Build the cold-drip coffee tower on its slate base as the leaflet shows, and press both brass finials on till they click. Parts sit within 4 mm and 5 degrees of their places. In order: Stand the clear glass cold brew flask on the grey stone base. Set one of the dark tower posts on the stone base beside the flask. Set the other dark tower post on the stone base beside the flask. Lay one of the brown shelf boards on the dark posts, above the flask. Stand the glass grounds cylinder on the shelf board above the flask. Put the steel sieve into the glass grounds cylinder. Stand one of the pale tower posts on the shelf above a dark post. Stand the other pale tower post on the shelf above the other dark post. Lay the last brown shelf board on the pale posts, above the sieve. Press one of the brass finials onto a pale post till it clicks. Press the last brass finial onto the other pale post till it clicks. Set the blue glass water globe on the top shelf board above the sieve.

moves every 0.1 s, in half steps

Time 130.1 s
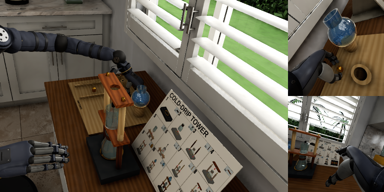C533 R451626367547573549582443506096t515488623i521606624m504606625r487607622l472604602e336620310 L505687537500600499405500531034t515478625i524429626m506429626r490460566l479461559e405632563

L500522500t500495500i500506500m500505500
L500510500t500495500i500506500m500505500
Lt500495500i500506500m500505500
Lt500494500i500506500m500506500
Lt500494500i500506500m500506500
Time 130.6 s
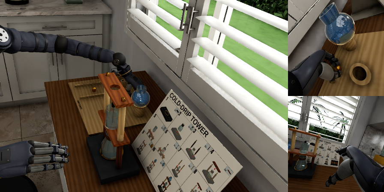C533 R451626367547573549582443506096t515488623i521606624m504606625r487607622l472604602e336620310 L505689537500600499405500531018t515471625i524438626m506437626r490460566l479461559e405633562

Lt500499500i500507500m500506500
Lt500497499i500503499m500501499
Lt500491497i499504498m500502498r500500499
Lt501484495i499505497m500504497r500500497l500500498
Lt502482494i498508497m500507497l501500497
